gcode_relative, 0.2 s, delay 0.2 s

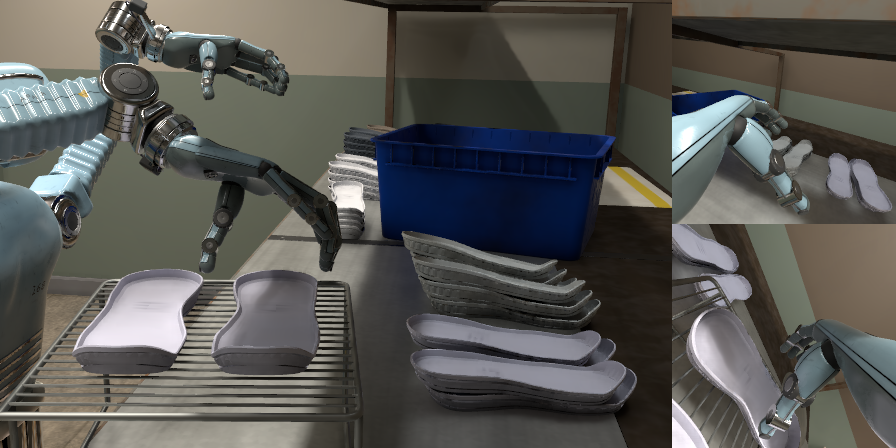R 582 -269 1199, 11 -46 -88, 99 17 3, 108, tips 16 23 126, 25 155 127, 6 155 127, -11 156 122, -28 156 103. L 432 226 1349, 49 -56 -67, -82 -56 -13, 108, tips 16 -23 126, 25 -155 127, 7 -155 127, -11 -156 122, -28 -156 103. Camera 780 -1121 1459, -14 96 -24, 99 14 2

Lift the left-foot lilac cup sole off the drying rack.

T1 G91 G1 X3.6 Y-0.9 Z-24.7
